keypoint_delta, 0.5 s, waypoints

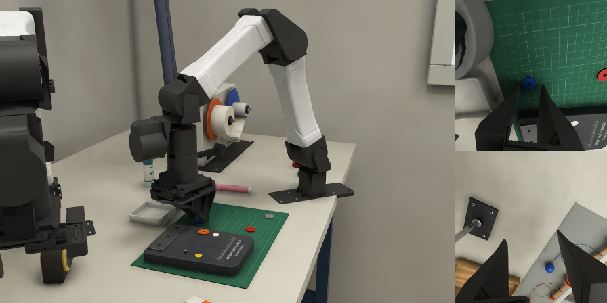R -237 307 522, -2 100 5, 95 1 31, 75. L -57 414 889, 1 100 -1, 78 -1 -63, 31. Camera 1184, 0 30 95, 100 0 0

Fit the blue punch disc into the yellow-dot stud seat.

R500500500 L500506501492500505501499497
